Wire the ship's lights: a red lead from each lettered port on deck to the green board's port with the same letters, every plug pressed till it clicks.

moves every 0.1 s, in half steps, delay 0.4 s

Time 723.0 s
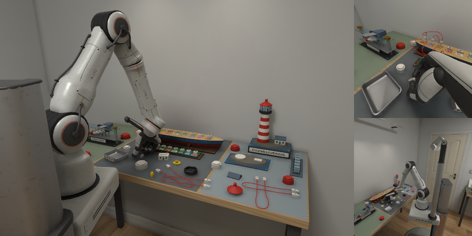C517 R443632538451587510520500598005t524548654i525586657m509561605r486557594l470556585e446486462

Rt500503501i500496500
Rt500504501i501495500
Rt500504500i501494500
Rt500501499i500498499
R500500500t500503498i500496498m500500498r500500497l500500498
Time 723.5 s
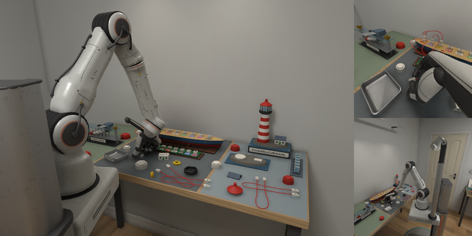C517 R443633538451587510520500598005t524548654i525586657m509561605r486557594l470556585e447486463

Rt500505498i501495497m500499495r500500496l501500496
Rt500503499i501497499r500500496l501501496
Rm500500495r500500496l501501496
Ri500498499m500500496r500500496l500501497
Rm500501496r500501496l500501497
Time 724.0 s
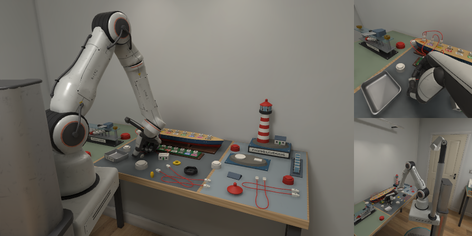C517 R443633538451587510520500598000t525550655i526582657m509561605r486557593l470556584e447486463

Rm500501497
hold
Rr499501499
hold
R500500500
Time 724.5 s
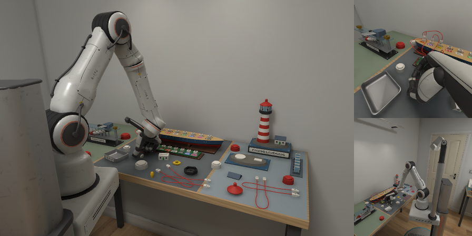C517 R444633538451587510520500598000t525550655i526581656m509561597r486557586l470557578e447486463

hold
Rt500504498i501497499r500501499
R500500498i501496499m500501498r500501498l500500499
Ri500497499m500501497r500501497l500501498
Rt500503499m500500499r500501498l501500499
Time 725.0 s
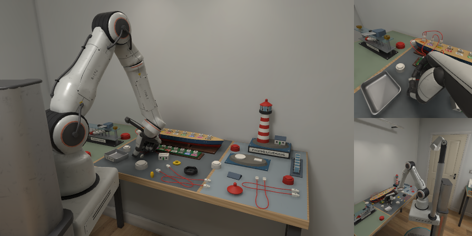C517 R444633538451587510520500598000t525550655i526581656m509562595r486558585l469558577e447486463

Ri500498499r500501500l501500500
Rt499501499i500500499m500500503r500499503l501499502
Rt500499500i500502500m500501506l501498506
Rt499497500i499504500m500500506r500496506l500499505
Rr500496506l500500504
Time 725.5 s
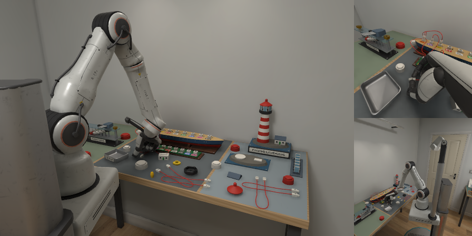C517 R444633538451587510520500598000t525551655i526581656m509563593r486560583l469558575e447486463

Rt499497500m500500503r500498504l500500502
Rm499500503r500500503l500500502
Rm499500503r500501502l500500502
Rm500500503r500501502l501499502
Rm500500503r500501502
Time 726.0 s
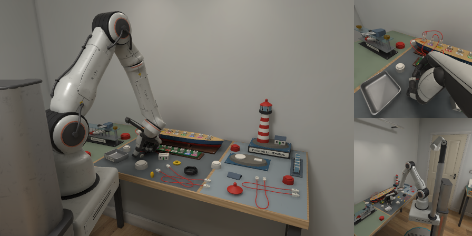C517 R444633538451587510520500598004t525549654i525585657m509562600r486556590l469557581e447486463

Rt499499501i500499500r500501501
hold
Rm500500501
Rt500499501
hold
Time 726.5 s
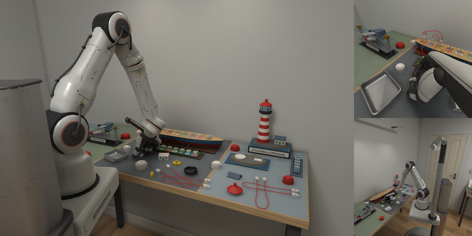C517 R444633538451587510520500598006t524548654i525586657m509562604r486556593l470556584e447486463

hold
R500496498
R502496498
R508496497t500501500
R510498497
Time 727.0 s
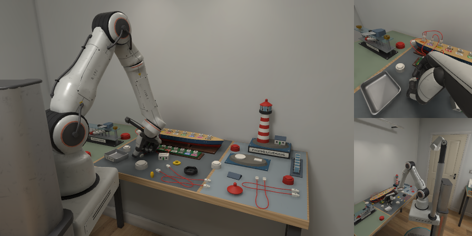C517 R444633538451587510520500598005t524548654i525586657m509562605r486557594l470556584e447486463

R506500498
R502504498
hold
hold
hold
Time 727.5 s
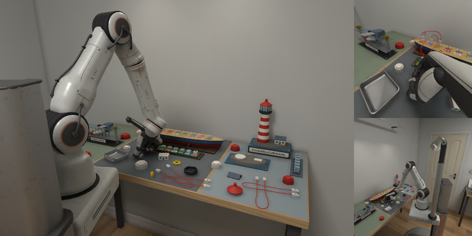C517 R445633538451587510520500598005t524548655i525586657m509562605r486557594l470556584e447486462

Rt499504500i500495500
hold
Ri501495500
Rt500501499i501498499
Rt500504498i501496498m500500497r500501498l500500498
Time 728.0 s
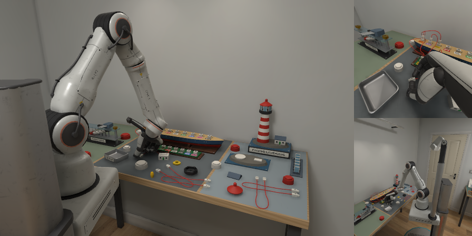C517 R445633538451587510520500598005t525548655i525586657m509562605r486557594l470556584e448486463

Rt500506497i501494497m500499495r500500496l501500496
Rr500500496
Rm500500495r500500496l501501496
Rt500506498i500495498m500500495r500500496l501501496
Rm500500496r500500496
